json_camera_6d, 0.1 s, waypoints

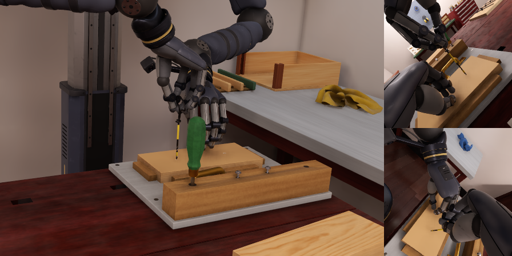R -30 -42 1041, -8 95 29, 80 -11 59, 0, tips 14 43 122, 23 47 125, 4 49 124, -12 50 121, -28 49 110. L 8 29 1110, 0 100 -9, -18 9 98, 1, tips 15 -39 123, 21 -56 125, 4 -56 125, -13 -56 121, -28 -58 109. Base. Camera 391, 7 -95 -29
{"right": {"position": [-0.030, -0.042, 1.041], "rotation": [-0.599, -0.275, 0.752, 0.797, -0.114, 0.594], "gripper": 0.000, "thumb": [0.014, 0.043, 0.122], "index": [0.023, 0.047, 0.125], "middle": [0.004, 0.049, 0.124], "ring": [-0.012, 0.050, 0.121], "little": [-0.028, 0.049, 0.110]}, "left": {"position": [0.008, 0.029, 1.110], "rotation": [-0.984, -0.015, -0.176, -0.176, 0.087, 0.980], "gripper": 0.001, "thumb": [0.015, -0.039, 0.123], "index": [0.021, -0.056, 0.125], "middle": [0.004, -0.056, 0.125], "ring": [-0.013, -0.056, 0.121], "little": [-0.028, -0.058, 0.109]}, "base": [0.000, 0.000, 0.000]}

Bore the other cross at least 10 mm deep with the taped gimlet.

{"right": {"position": [-0.023, -0.042, 1.043], "rotation": [-0.185, -0.300, 0.936, 0.980, 0.010, 0.198], "gripper": 0.001, "thumb": [0.018, 0.062, 0.113], "index": [0.019, 0.035, 0.119], "middle": [0.004, 0.045, 0.122], "ring": [-0.012, 0.048, 0.121], "little": [-0.028, 0.049, 0.110]}, "left": {"position": [0.008, 0.036, 1.115], "rotation": [-0.986, -0.020, -0.167, -0.169, 0.077, 0.983], "gripper": 0.019, "thumb": [0.015, -0.021, 0.127], "index": [0.021, -0.056, 0.125], "middle": [0.004, -0.056, 0.125], "ring": [-0.013, -0.056, 0.121], "little": [-0.028, -0.058, 0.109]}, "base": [0.000, 0.000, 0.000]}
